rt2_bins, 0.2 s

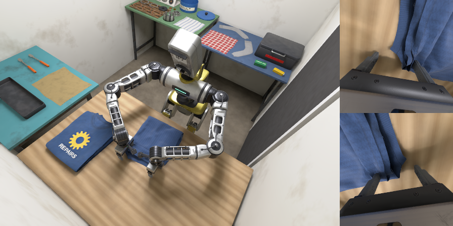R 508 -121 810, -3 0 -100, 100 3 -3, 94. L 500 81 808, -2 0 -100, -100 -3 2, 94. Base. Camera 819 266 1841, -55 -24 -80, -50 86 8

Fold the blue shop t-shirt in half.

0 128 128 137 129 125 128 38 128 129 137 129 126 129 38 128 128 128
